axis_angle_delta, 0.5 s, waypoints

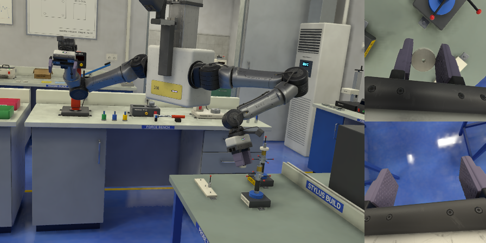R 504 -256 1203, 52 64 -57, 79 -61 4, 94. L 205 552 928, 4 45 -89, 100 -9 0, 35. Base. Camera 1478 1315 1384, -74 -64 -21, -66 75 8

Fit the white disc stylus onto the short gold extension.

right position: 0.0 0.0 0.0
left position: 2.6 7.9 6.6; rotation: 0.82 -0.54 0.19 0.2; gripper: 2.2
base: 0.0 0.0 0.0
